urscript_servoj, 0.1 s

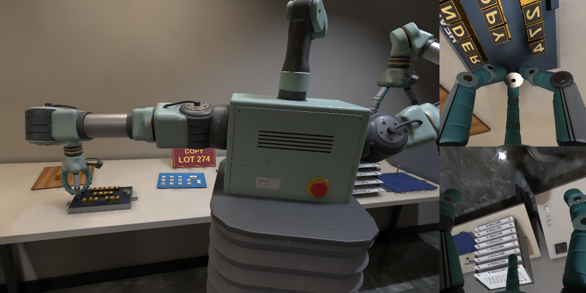R joints 145 68 -106 111 -123 155 101, 326 -383 413, 0 0 -100, 51 86 0, 142, tips 0 -82 147, 71 41 147, -71 41 147. L joints 104 100 -119 81 -116 88 169, 250 697 50, 0 0 -100, -84 -55 0, 21, tips 0 19 146, 16 -9 146, -16 -9 146. Torso joints 412. Base. Camera -565 120 519, 96 6 -29, 8 -99 6
servoj([2.5371, 1.1932, -1.8528, 1.9346, -2.1521, 2.7050, 1.7713]) # right
rq_move(0) # right
set_thumb([0.000, -0.082, 0.147]) # right
set_index([0.071, 0.041, 0.147]) # right
set_middle([-0.071, 0.041, 0.147]) # right
servoj([1.8092, 1.7508, -2.0781, 1.4087, -2.0203, 1.5395, 2.9409]) # left
rq_move(218) # left
set_thumb([0.000, 0.019, 0.146]) # left
set_index([0.016, -0.009, 0.146]) # left
set_middle([-0.016, -0.009, 0.146]) # left
set_torso([0.412])
set_base([0.000, 0.000, 0.0000])

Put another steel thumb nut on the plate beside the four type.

servoj([1.8090, 1.7463, -2.0951, 1.4029, -2.0065, 1.5186, 2.9476]) # left
rq_move(244) # left
set_thumb([0.000, 0.010, 0.142]) # left
set_index([0.005, -0.003, 0.140]) # left
set_middle([-0.006, -0.002, 0.141]) # left
